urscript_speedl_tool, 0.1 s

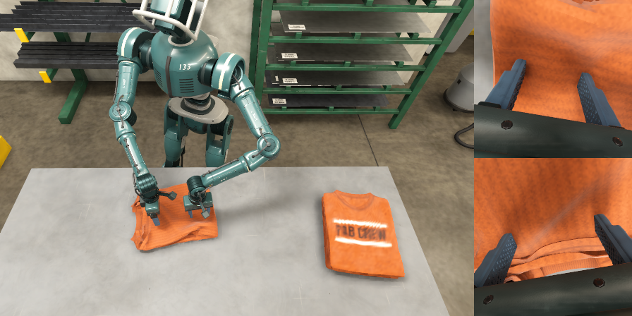R -299 1131 601, 0 100 -1, 20 -1 -98, 90. L -125 1153 610, -1 100 -1, -98 -1 -20, 60. Base. Camera 1974, 2 79 62, 100 -3 0

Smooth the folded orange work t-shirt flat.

speedl(in_tool([-0.005, 0.000, 0.025, -0.08, -0.06, 0.00]), a=5) # right
rq_move(46) # right
speedl(in_tool([0.000, 0.000, 0.000, 0.00, 0.00, 0.00]), a=5) # left
rq_move(115) # left
set_base([0.000, 0.000, 0.00])
